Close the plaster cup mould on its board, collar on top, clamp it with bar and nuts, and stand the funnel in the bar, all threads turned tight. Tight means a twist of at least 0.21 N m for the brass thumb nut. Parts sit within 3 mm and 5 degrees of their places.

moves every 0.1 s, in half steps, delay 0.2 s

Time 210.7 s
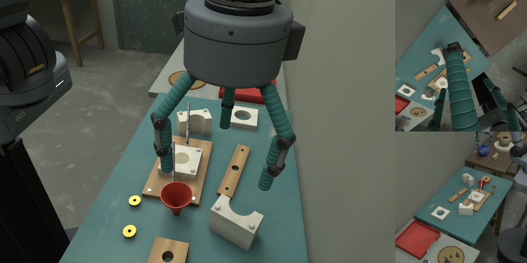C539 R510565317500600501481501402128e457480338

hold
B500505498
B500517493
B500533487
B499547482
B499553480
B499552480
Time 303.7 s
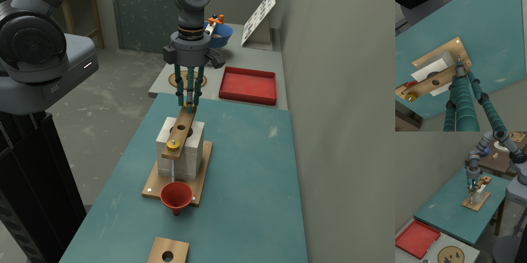C539 R498610416500600500490500599032e466492395

hold
hold
hold
R499502499500546500500e493502493
R499502499500592500500
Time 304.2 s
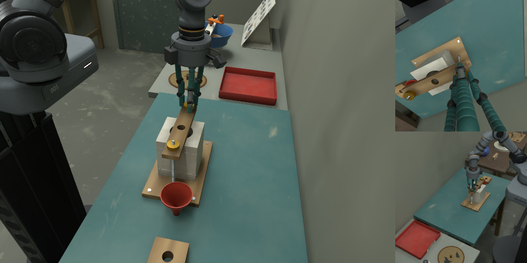C539 R499610416499600500488500599029e467492395

R499500499500610500500
R500500500499612499500
R500500500499614499500
R500500500500612500500
R500500500500612500500
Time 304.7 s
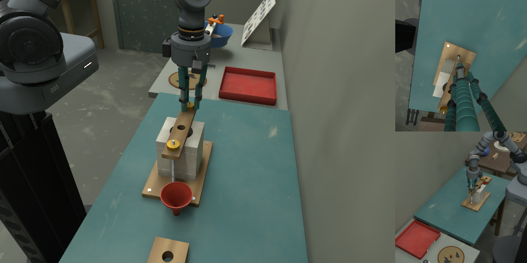C539 R498610416500600500575500566029e466492395

R500500500500612500500
R500500500500610500500e493504493
R500500500500610500500
R500500500500612500500
R500500500500612500500
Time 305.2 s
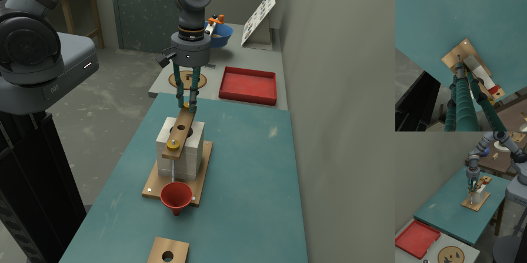C539 R498610416499600500595501469029e465493394

R501500501500612500500
R501500501499612499500
R501500501499610499500
R501500501500610500500
R501500499500612500500
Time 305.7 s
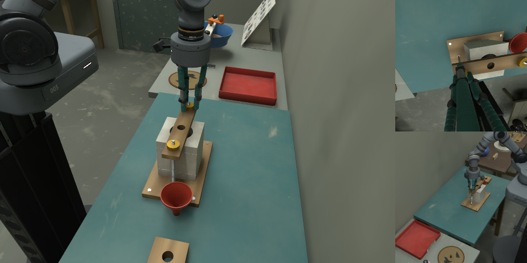C539 R498610416499600500520500402029e465494394

R501500499500612500500
R501500499500612500500
R501500499499612499500e491508492
R501500499499610499500
R501500499500610497500
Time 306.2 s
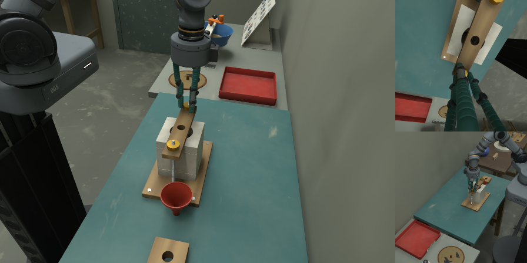C539 R498610417499600500432499426029e465494394

R501500499499612499500
R501500499499612499500
R501500499499610499500
R500500497499612499500
R500500497499612499500
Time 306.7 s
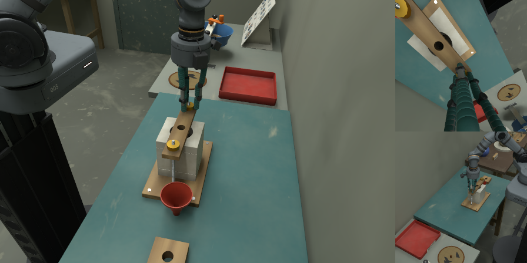C539 R498610417499600500402499521029e464496393

R499500499499604499511
R499500499499568499500
R499498499500530500500
R500500500500508500500
hold
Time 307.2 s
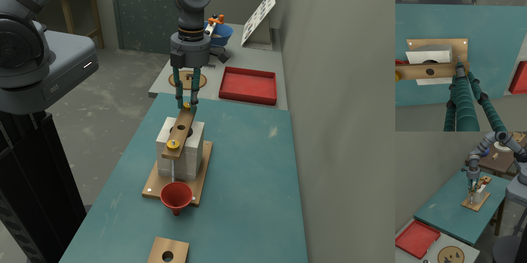C539 R498610416500600500450500587037e463496393

hold
hold
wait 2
R500500500500454500500
R500500500500408500500
R500500500500390500500
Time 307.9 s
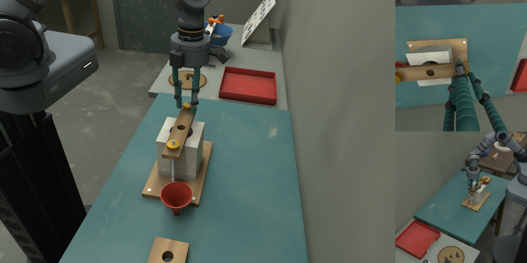C539 R498610416500600500451500587040e463496393

R500500500500388500500
R500498500500388500500e501498501
R500498500500390500500
R500500500500390500500
R500500500500388500500
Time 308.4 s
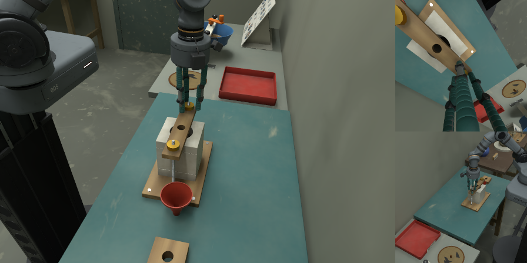C539 R498610416500600500400500499040e464495393

R500500500500388500500
R500500500500390500500
R500500500499390501500
R500500500499388501500e500502500
R501500501500388500500
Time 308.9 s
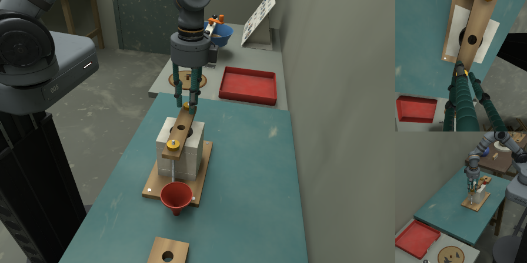C539 R498610416500600500442500419040e464494394

R500500500500390500500
R500500500500390500500
R500500500500388500500
R500500500500388500500
R500500500500390500500
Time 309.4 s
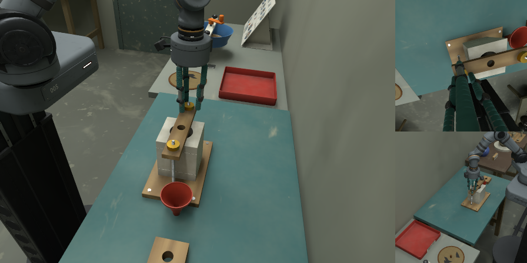C539 R498610416500600500541500409040e465494394

R500500500499390501500
R500500500499388501500
R500502500500388500500
R500500500500390500500
R500500500500390500500e499502499
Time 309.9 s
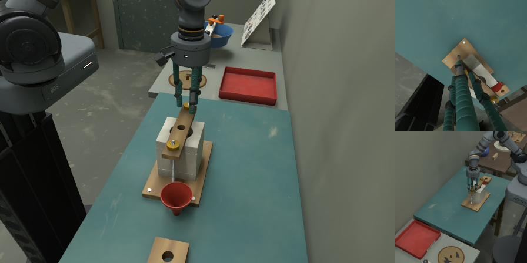C539 R498610416500600500600500490040e466493395

R500500500500388500500
R500500500500388500500
R500500500500388500500
R500500500500390500500
R500500500499396499480
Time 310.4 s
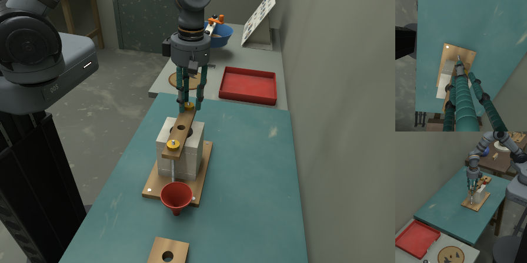C539 R498610416500600500558500581040e466493395

R500500500499432499500
R500500500500470500500
hold
hold
hold
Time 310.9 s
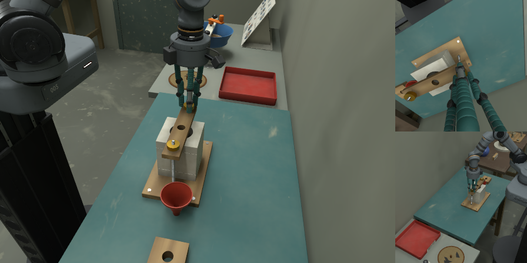C539 R498610416500600500488500599030e466492395

R501500499500546500500
R501500499500594500500
R501500499500610500500e496504496
R501500499500612500500
R501500499500612500500
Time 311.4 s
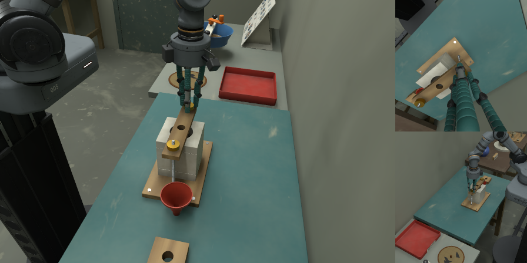C539 R498610417500600500532500595029e466492395

R500500500500612500500
R500500500500610500500
R499500499500610500500
R499500499500612500500
R499500499500612500500e493504493
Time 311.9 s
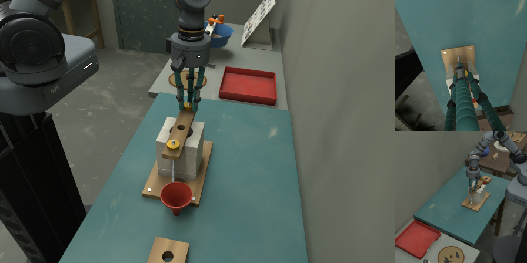C539 R498610417500600500598500520029e466493395

R499500499500612500500
R499500499500612500500
R499500499500612500500
R499500499500610500500
R497500500500610500500
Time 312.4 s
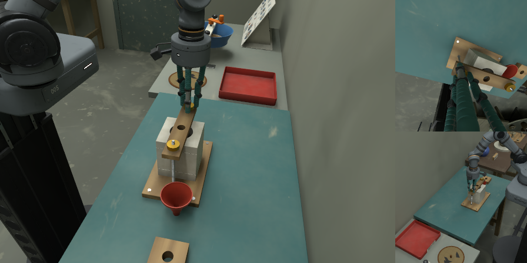C539 R499610416500600500574500432029e465494394

R499500501500612500500
R499500501500612500500e494506495
R499500501500612500500
R499500501500612500500
R499500501500610500500
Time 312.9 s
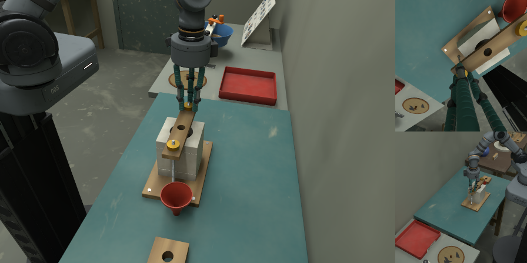C539 R498610416499600500478500402029e464494394

R499500501500610500500
R499500501500612500500
R499500501500612500500
R501500501500612500500
R501498501500610500500
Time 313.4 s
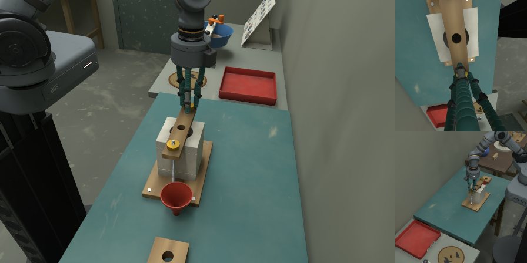C539 R498610416500600500402500480029e464495393

R501498501500610500500
R501498501500612500500e493510499
R501498501500604500514
R500498500500568500500
R500500500500530500500
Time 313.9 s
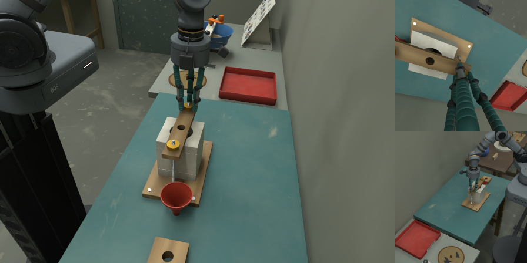C539 R498610416500600500433500575029e463497393

hold
hold
hold
R500500500499456501500
R500500500499410501500
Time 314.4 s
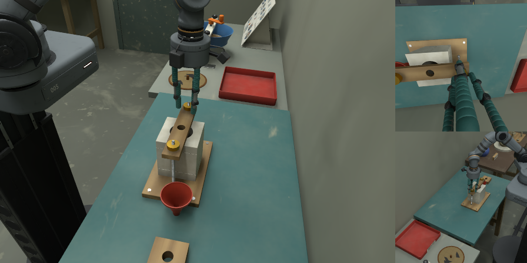C539 R498610416500600500451500587043e462497393

R500500500500392500500
R500500500500392500500
R500500500500392500500
R501500499500390500500
R501500499500392500500
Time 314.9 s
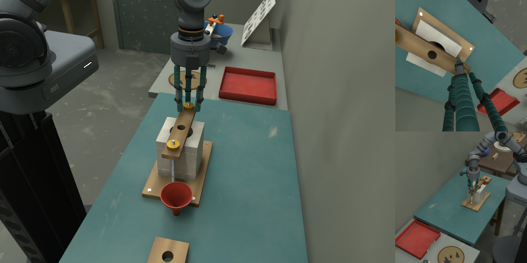C539 R498610416499600500403500523043e464495393

R500500500500392500500e501502499
R500500500500392500500
R500500500500392500500
R501500501500392500500
R501500501500392500500
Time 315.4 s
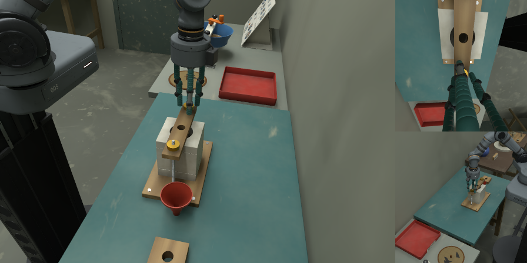C539 R498610416500600500430500429043e464495394

R500500500499392501500
R499500499499392501500
R500500500500392500500
R500500500500392500500
R500500500499392501500e500504500
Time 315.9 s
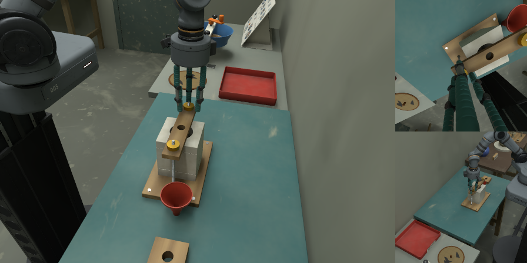C539 R498610416500600500524500403043e465493394

R500500500499392501500
R500500500500392500500
R500500500500398500477
R500502500500432500500
R500504500500470500500
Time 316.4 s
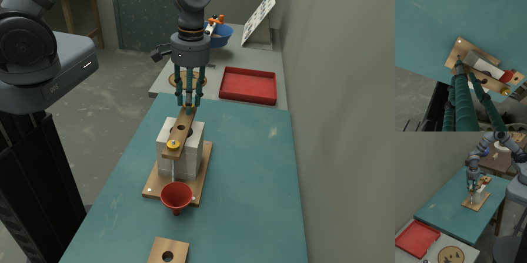C539 R498610416500600500592500460043e465494394

hold
hold
R499500499499544501500
R499500499500586500500
R499500499500602500500
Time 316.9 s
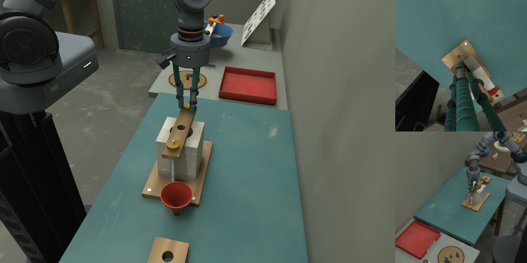C539 R498610417500600500600500492030e465493395

R499500499500602500500
R499500499500602500500
R499500499500604500500
R499500499500604500500e494506495
R499500499500602500500
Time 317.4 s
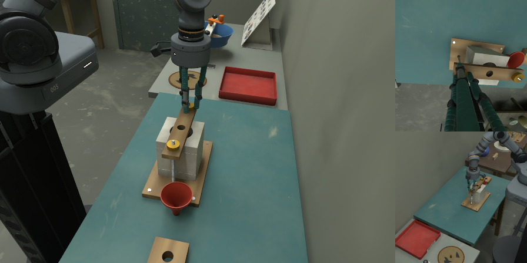C539 R499611416500600499548500412029e465494395

R500500500500602500500
R499500501501602499500
R499500501501602499500
R499500501500602500500
R500500500500602500500
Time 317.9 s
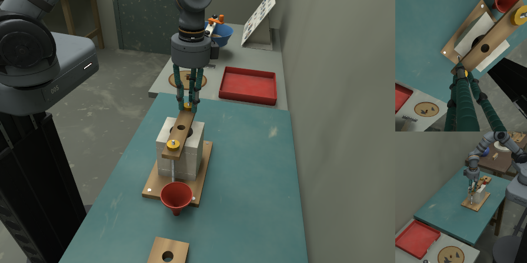C539 R498611416499600500463500407029e465495394

R500500500500602500500
R500500500500602500500
R500500500500604500500
R501500501500604500500
R501500501500598500500
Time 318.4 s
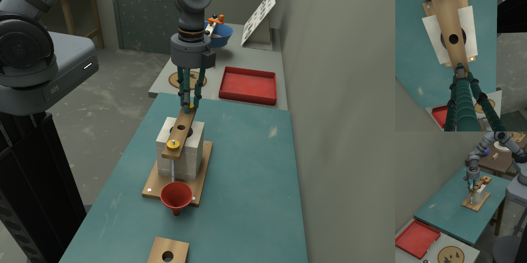C539 R498611416499600500403499476029e464495394

R501500501500564500500
R501500501500530500500
Re490506496
hold
hold
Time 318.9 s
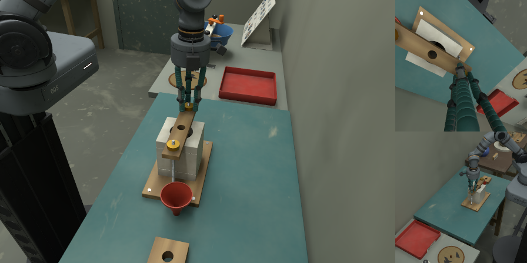C539 R498611416499600500409499541029e464495394

R501500499500504500513
hold
hold
R500500500
R500496500500498500500
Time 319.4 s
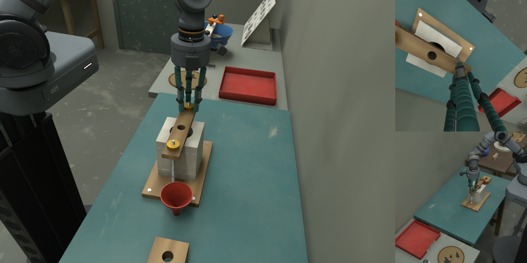C539 R498611416499600500410499543040e464496393

R500480500500486500500
R498464496500470500500
R495458485500446500500
R494462471500424500504
R490466451500408500500
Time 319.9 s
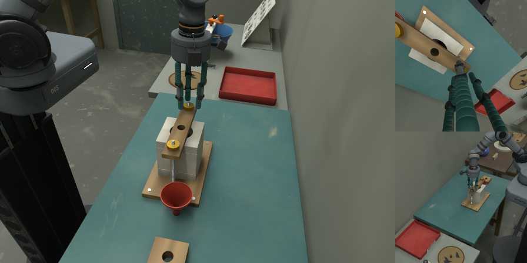C539 R498605416500600500404500528042e461492391

R488470433500398500500
R484476419499394501500
R482482412499392501500
R482492406499392501500
R482502409499394501500
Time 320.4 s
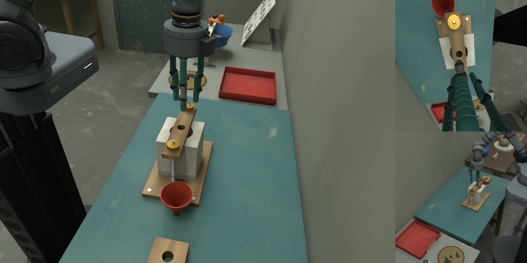C539 R495597399500600500419500442046e453485379

R484512416499394501500
R485520427499394501500
R490524445499404501500
R494528465499418499500
R496530480499438499500e508516491
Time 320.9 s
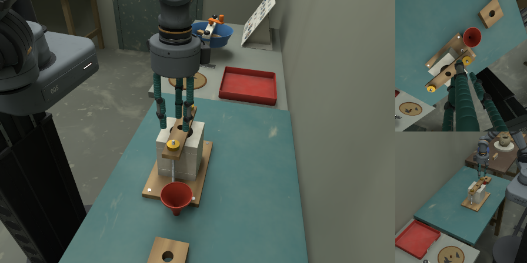C539 R491599378500600500495500400046e450484369

R498530493499456501500
R499520499499476501500
R501510501
hold
hold
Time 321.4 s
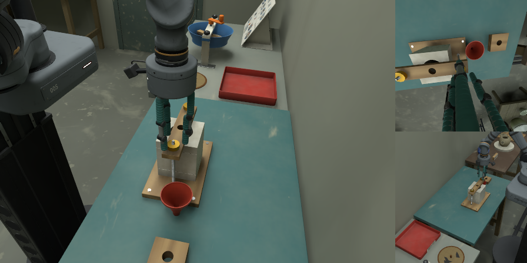C539 R490606373499600500546500411046e453488367

hold
hold
R503510500501500499500
R503516500
R500516500
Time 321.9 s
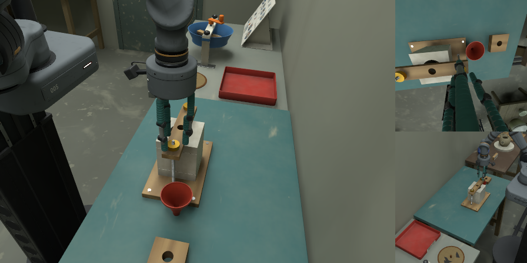C539 R490606373500600500546500411046e453488367

R500514500500502500474
R501510501
R501506501
hold
hold
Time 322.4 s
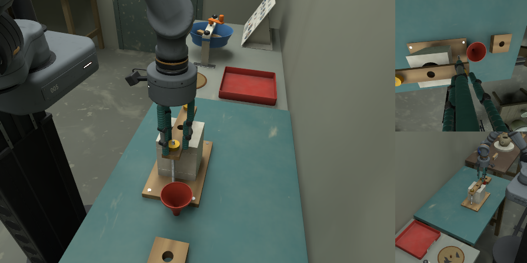C539 R490610373500600500545500411040e455490368

hold
hold
hold
R500500500500544500500
R500500500500590500500
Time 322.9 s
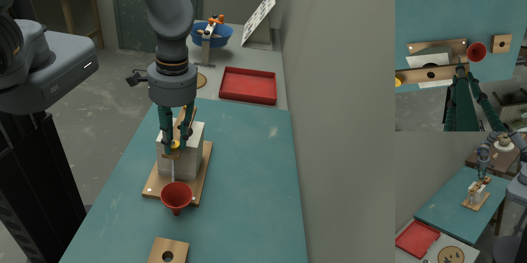C539 R490610373500600500545500411029e455490368

R500500500501608501500
R500500500501610501500
R500500500500610500500
R500500500500610500500e496502499
R500500500500610500500
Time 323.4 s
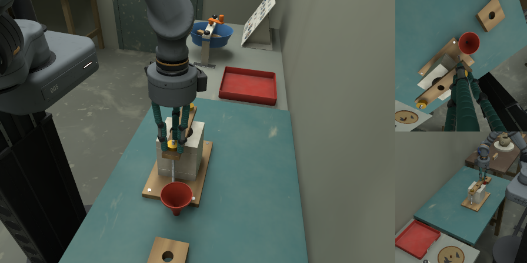C539 R490610373500600500474500403029e455490368

R500500500501610499500
R501500501501612499500
R501500501500612500500
R501500501500612500500
R501500501501612499500e494506497
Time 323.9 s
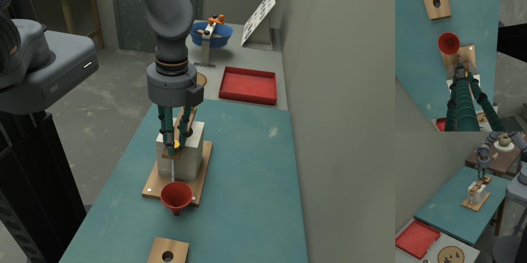C539 R490611373500600500404500472029e455490367

R501500501501612499500
R501500501501606499500
R503500500500572500500
R503500500501536501500
hold
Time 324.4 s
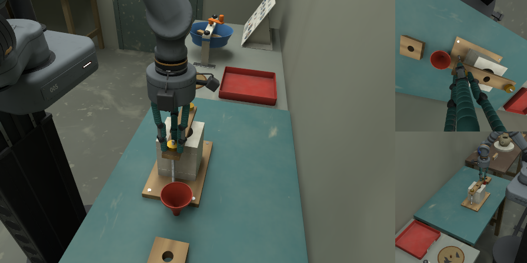C539 R490611373500600500424500565030e454491367

hold
R501500499500506500513
hold
hold
hold
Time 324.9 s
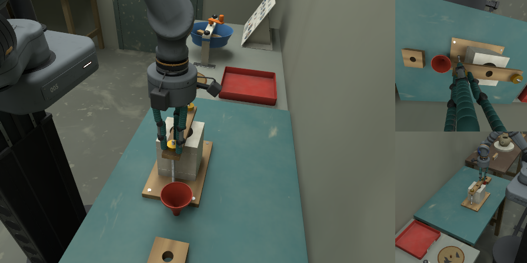C539 R490611373499600500434499576032e454491367

R500496500500498500500
R499472499500490500500
R500450497500478500500
R501452490500462500500
R502466483500450500540
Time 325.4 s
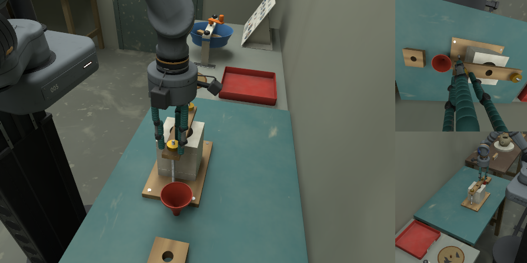C539 R490608373500600500433499574043e453490367

R504482474500444500540
R507492466500440500540
R507506456499432501540
R508520449499422501539
R508538449500416500500
